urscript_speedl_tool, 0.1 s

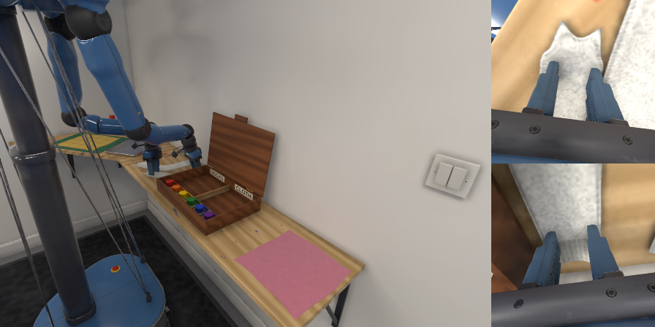R -230 606 1269, 18 97 16, -67 1 74, 34. L -444 609 1230, 0 100 0, 28 0 96, 34. Base. Camera 627, 2 40 91, 100 -5 0

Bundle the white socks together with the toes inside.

speedl(in_tool([0.001, -0.001, 0.008, 0.00, 0.00, 0.00]), a=5) # right
rq_move(163) # right
speedl(in_tool([-0.001, 0.001, 0.009, 0.00, 0.00, 0.00]), a=5) # left
rq_move(162) # left
set_base([0.000, 0.000, 0.00])
